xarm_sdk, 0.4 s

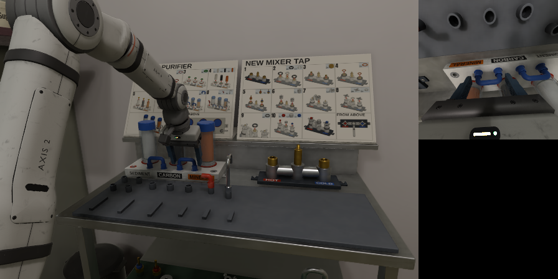R 658 16 63, 36 4 -93, -7 100 2, 76. Camera -92 -338 343, 91 33 -25, 33 -94 -4
arm.set_servo_cartesian([657.7, 15.9, 63.1, 179.1, 21.4, -176.3])
arm.set_gripper_position(587)

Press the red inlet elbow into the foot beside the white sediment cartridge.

arm.set_servo_cartesian([638.5, -7.7, 99.8, 179.6, 23.3, -195.1])
arm.set_gripper_position(476)
